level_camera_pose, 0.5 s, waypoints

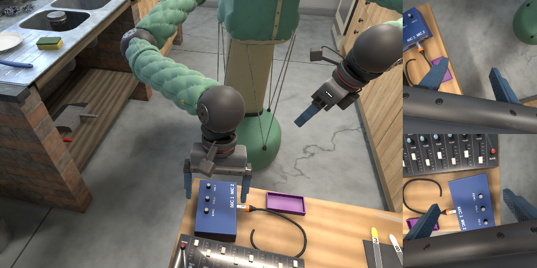R 29 527 341, -3 97 -25, -100 0 9, 110. L 260 444 514, -34 92 17, 69 12 72, 72. Camera 665, 0 70 71, 100 1 0
R507632335497597475400500509110 L565611379466592517569512572072

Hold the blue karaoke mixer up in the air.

R507638334497597474400500509110 L548616352446584512533507594058
